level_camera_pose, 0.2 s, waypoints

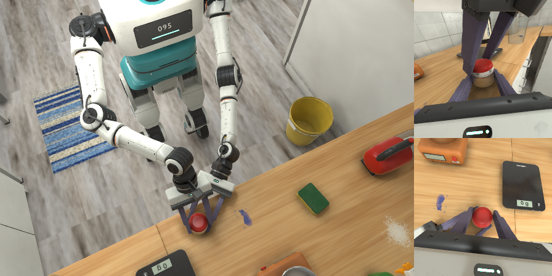R -13 987 184, 20 85 -49, -92 -1 -39, 61. L -15 1028 193, -39 26 -88, -91 0 41, 61. Camera 1047, 1 90 45, 100 -1 0
R497747296520585451408499461061 L496757298461526412409500541061

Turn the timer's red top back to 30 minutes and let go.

R497747296508585448401500484051 L496757298461527412409500541051
